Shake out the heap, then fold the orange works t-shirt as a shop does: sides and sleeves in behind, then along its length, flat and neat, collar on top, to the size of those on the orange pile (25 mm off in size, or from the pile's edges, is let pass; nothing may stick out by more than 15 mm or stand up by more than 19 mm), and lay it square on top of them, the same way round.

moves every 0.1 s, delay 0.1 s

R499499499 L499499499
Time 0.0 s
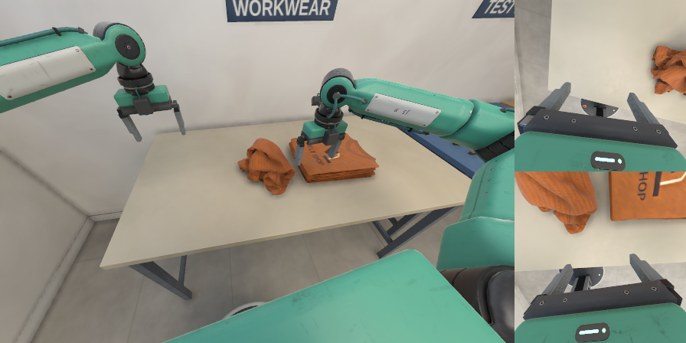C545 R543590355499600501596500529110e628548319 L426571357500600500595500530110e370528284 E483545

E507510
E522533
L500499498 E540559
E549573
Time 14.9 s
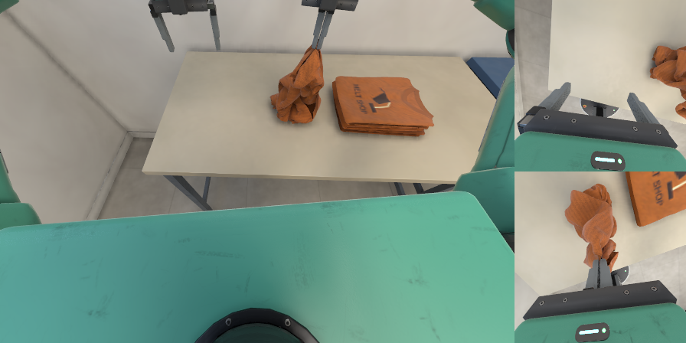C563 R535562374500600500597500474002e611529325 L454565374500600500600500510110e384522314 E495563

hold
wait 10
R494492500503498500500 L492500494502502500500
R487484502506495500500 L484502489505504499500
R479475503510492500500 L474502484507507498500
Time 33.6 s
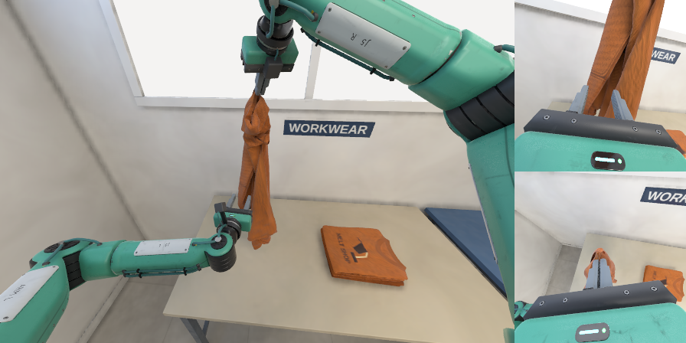C533 R499518377482577562596500528002e589513315 L483603367514504599599500486045e382603304 E498533

L504490521500492500500e519497513
L501493522500495500500e512496509
L501495522e507494507
L500497518
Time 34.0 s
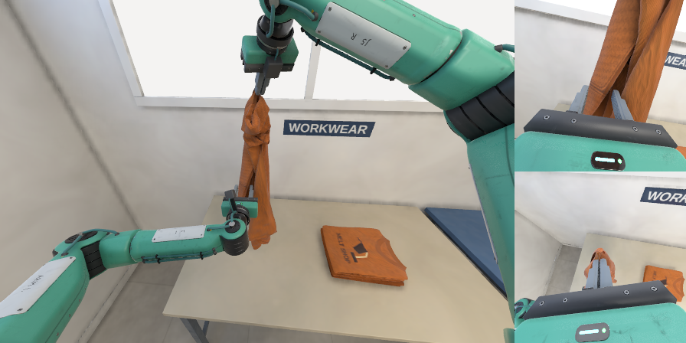C533 R499518377482577562596500528002e588513314 L484600376504504600600500496045e390601309 E498533

L500498512
L500499505
hold
hold
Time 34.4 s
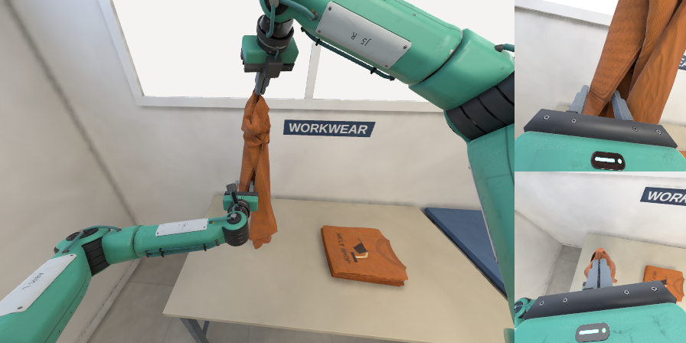C533 R499518377482577562596500528002e589513314 L484600381504504600600500496045e391600310 E498533

hold
hold
hold
L500500498
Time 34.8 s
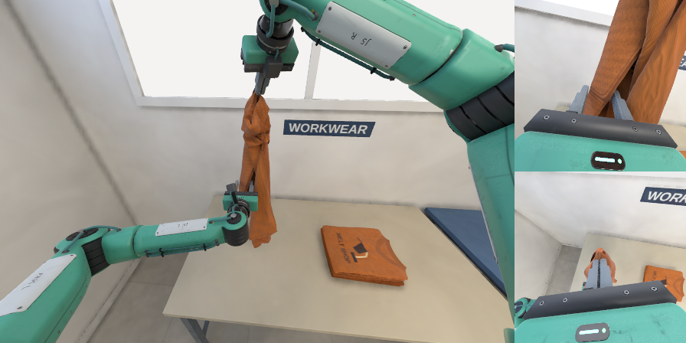C533 R499518377482577562596500528002e589513314 L484600381504504600600500496045e391600310 E498533

hold
hold
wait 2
L500499499
hold
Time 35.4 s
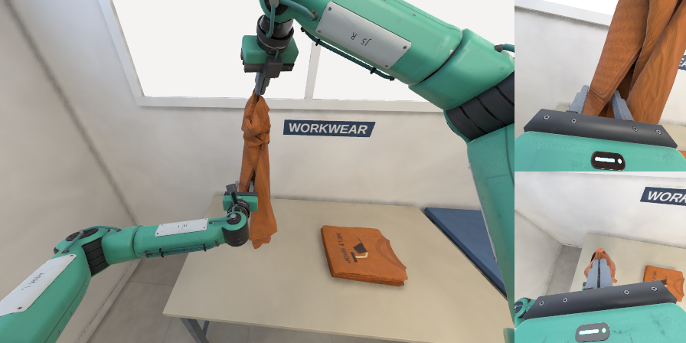C533 R499518377482577562596500528002e589513314 L484600381504504600600500496045e391600310 E498533

hold
hold
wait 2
L500499498500500500460
L500499498500500500460
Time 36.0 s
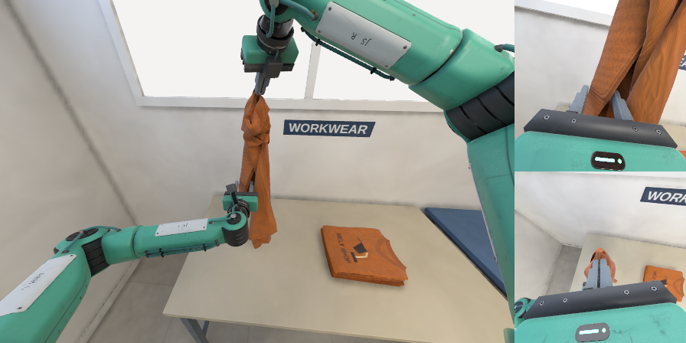C533 R499518377482577562596500528002e589513314 L484600381504504600600500496045e391600310 E498533

L500499499500500500461
hold
hold
hold
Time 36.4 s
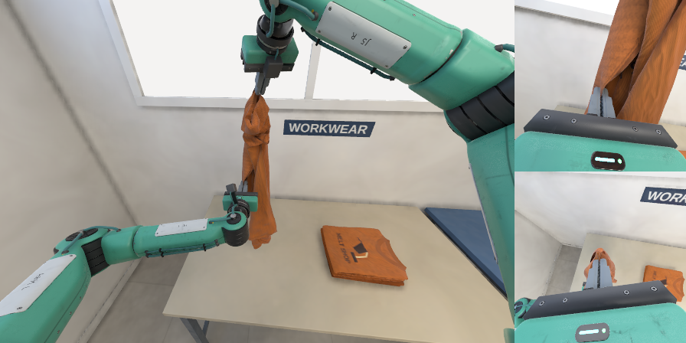C533 R499518377482577562596500528002e589513314 L484600381504504600600500496002e391600310 E498533

hold
hold
L495496498499502503500
R502499498 L489493497497503506500
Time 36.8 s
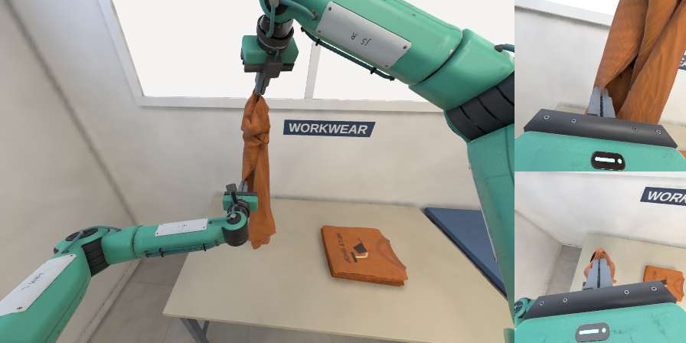C533 R499518377482577562596500528002e589513314 L484600381504504600600500496002e391600310 E498533

R502499498 L482489497496505510500
R503498498 L478486496494506512500e470472493
R504498498 L476484496494506513500e469467492
R504498498 L478483496494506513500e471467491
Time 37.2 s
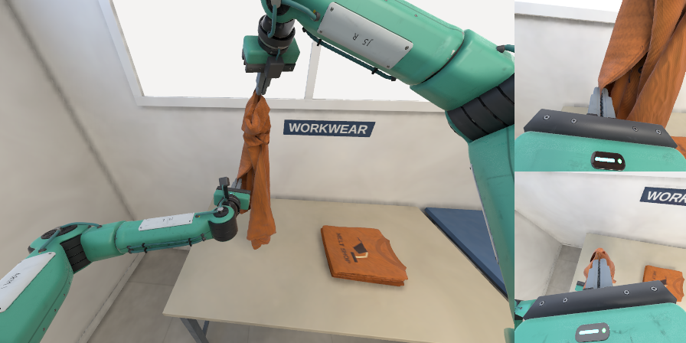C533 R499518377482577562596500528002e589513314 L477596381510510599599512489002e381593308 E498533

R505499498 L479483496493507513500e475466490
R506499499 L480482496493507514500
R506499498 L480481496493507514500
R506499498 L481480496493507513500
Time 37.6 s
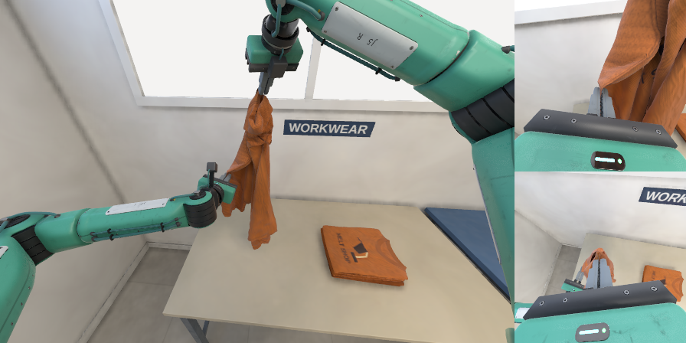C533 R501518377482577562596500528002e591514314 L468589380516522596593528478002e370579304 E498533

R506499498 L482479497494506513500
R506499499 L483478497494507513500
R506499498 L484478496493507513500
R507499498 L485477496493507513500
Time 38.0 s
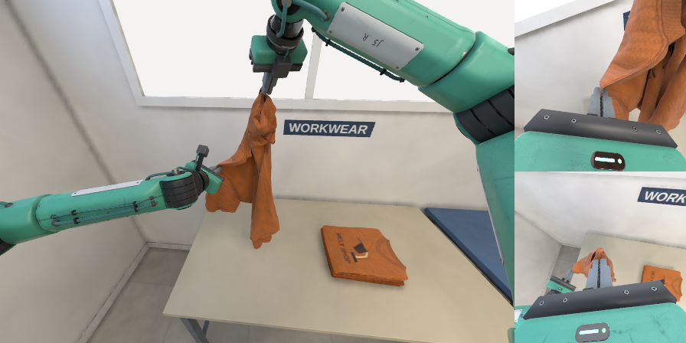C533 R503518377482577562596500528002e593514314 L461581379520534592584543466002e362566298 E498533

R507498498 L487477497494506514500e492469491
R507498499 L488477497494506514500
R507499499 L489476497494506513500
R507499499 L489475497493507513500
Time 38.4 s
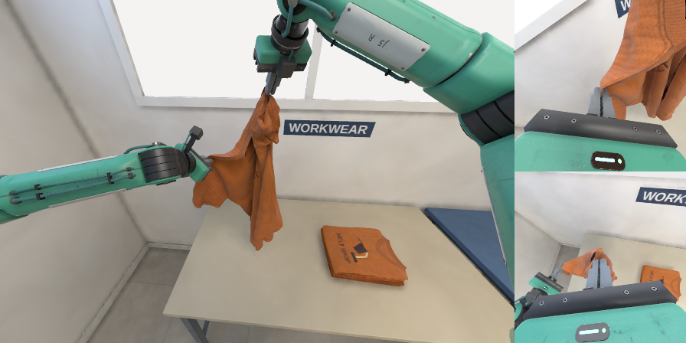C533 R506518377482577562596500528002e595515313 L454572378520547586571554454002e359553294 E498533

R508499498 L489472497493507513500
R508499498 L490471497494507513500
R508499498 L491470496494507514500
R509498498 L491470496493506514500
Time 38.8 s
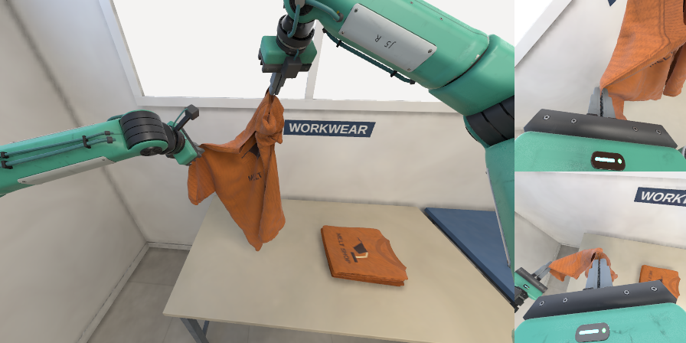C533 R509518377482577562596500528002e597515312 L449562377519558579555560443002e358544291 E498533

R509499498 L491469497493506514500e508475501
R509499499 L491468497494507513500e509477501
R509499499 L491466497494507513500e511477502
R510499499 L492465497494507513500
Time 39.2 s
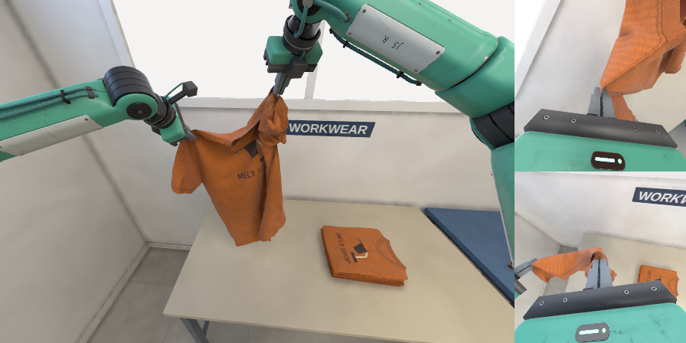C533 R511518377482577562596500528002e599516312 L445549377514568572537563432002e361534291 E498533

R510499498 L493464497494506513500
R510499498 L494463497494506514500
R510499498 L494462496494506514500
R510499499 L495463496494506513500
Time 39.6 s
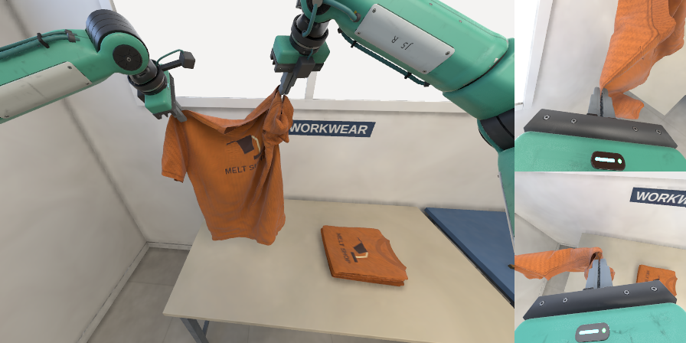C533 R515518377482577562596500528002e602517311 L442535376507577564519562424002e366524292 E498533

R508499499 L497469497495505510500e518479504
R505499498 L498478498497504508500e514484503
L499488498e508492502
hold
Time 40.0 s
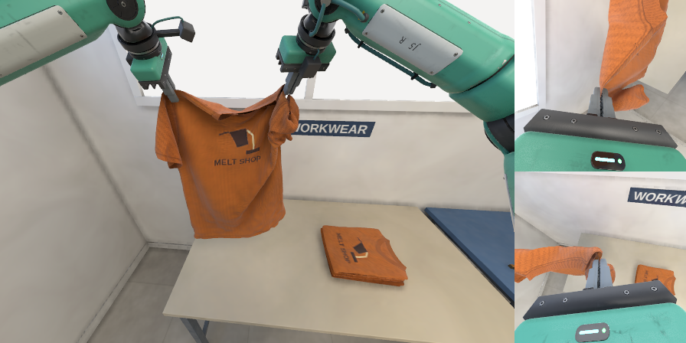C533 R518518377482577562596500528002e604517310 L440522375499582558503558418002e372516293 E498533

L499499499500500500500
hold
hold
hold
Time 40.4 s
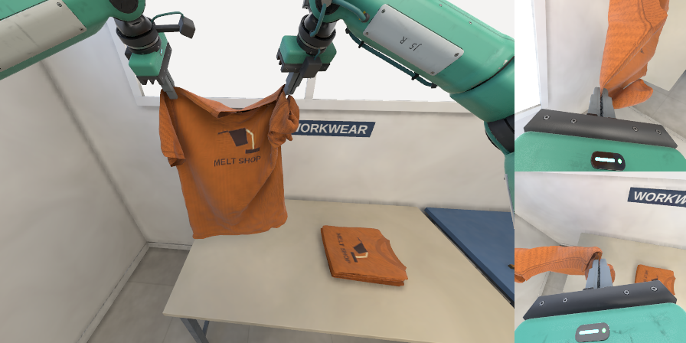C533 R518518377482577562596500528002e604517310 L440521376499582557502557418002e374515293 E498533

hold
R502499499 L501499497
R502500500
L501499498
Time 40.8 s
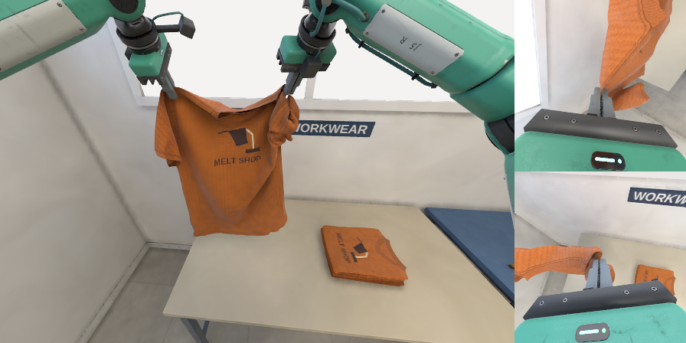C533 R518518377482577562596500528002e604518310 L440521375499582557502557418002e373515293 E498533

hold
hold
hold
hold
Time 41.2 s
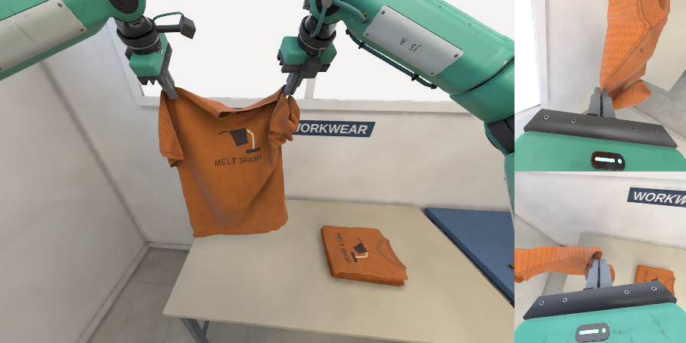C533 R519518378482577562596500528002e604518310 L440521375499582557502557418002e373515293 E498533

hold
hold
hold
hold
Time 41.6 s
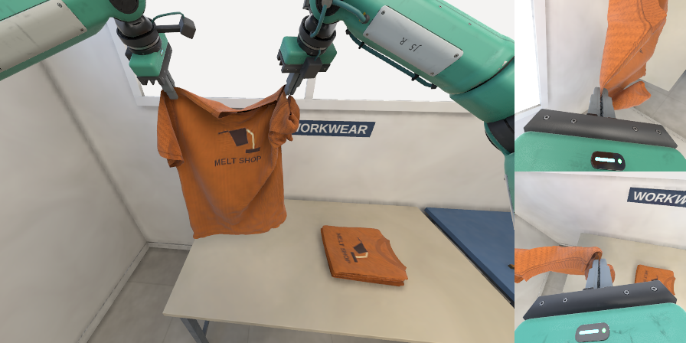C533 R519518378482577562596500528002e604518310 L440521375499582557502557418002e373515293 E498533

hold
hold
hold
hold
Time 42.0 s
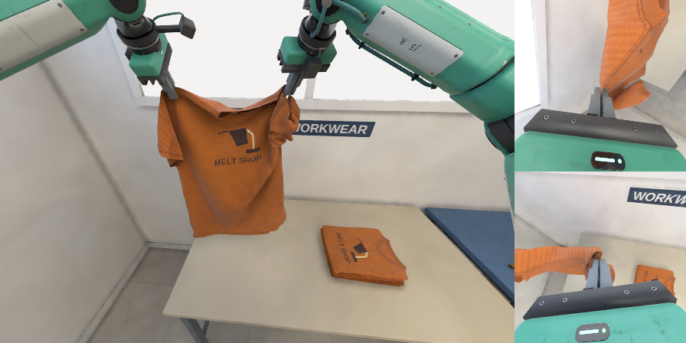C533 R519518378482577562596500528002e604518310 L440521375499582557502557418002e373515293 E498533

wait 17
R501499498500500500540
R501499498500500500540
R500499498500500500540
R500499498500500500523
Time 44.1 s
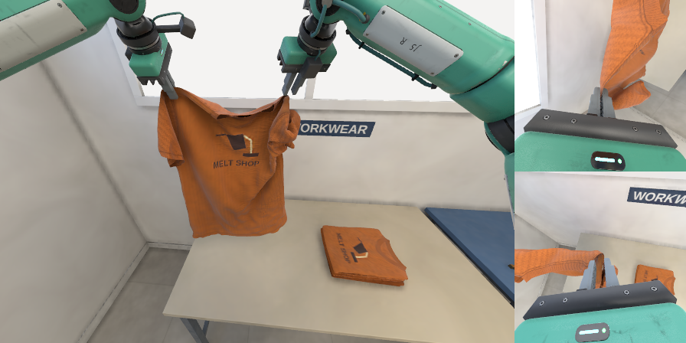C533 R519518378482577562596500528027e604518310 L440521375499582557502557418002e373515293 E498533

hold
hold
hold
hold
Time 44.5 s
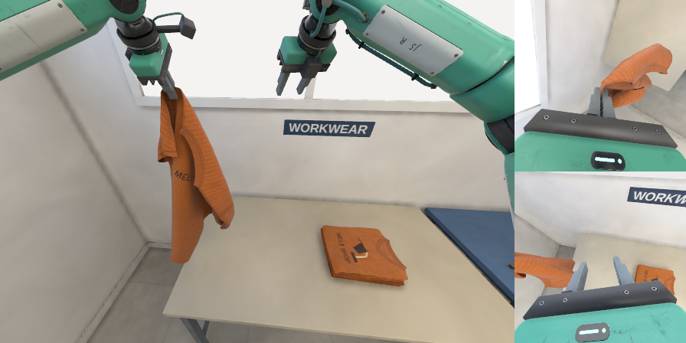C533 R519518378482577562596500528050e604518310 L440521375499582557502557418002e373515293 E498533

R507497491501499501500 L501493498
R515494484502498501500 L503486498
R526492476503497501500 L508480497
R533492472504496502500 L513476497
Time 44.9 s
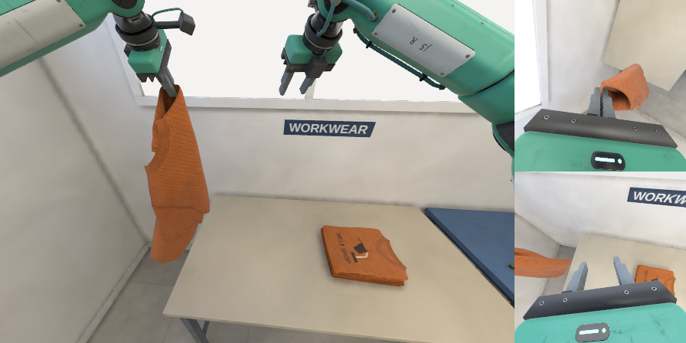C533 R521517375481576562596500530050e608518308 L440519375499582557502557418002e375514293 E498533

R539494473504495502500 L518475498
R540497477505495502500 L520478499
R534502485506493503500 L519483500
R527508490508492505500e536527476 L518487500e519489505
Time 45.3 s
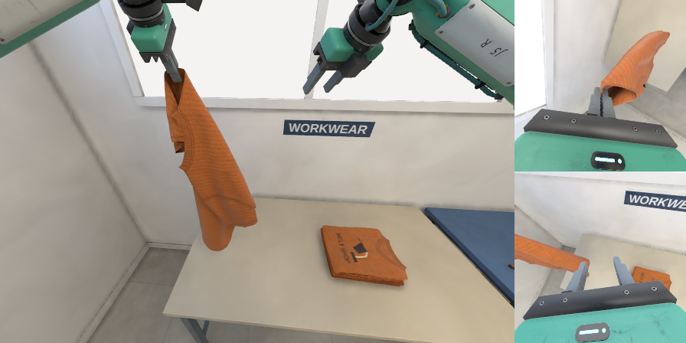C533 R535515365475571566593500536050e623524299 L446510376499582557502557418002e381509296 E498533

R522517493509491506500e536532474 L519489499e519489505
R521525493510490506500 L520491498e519491506
R521532494510491506500 L523491498e521492507
R520536494509492506500 L524492498
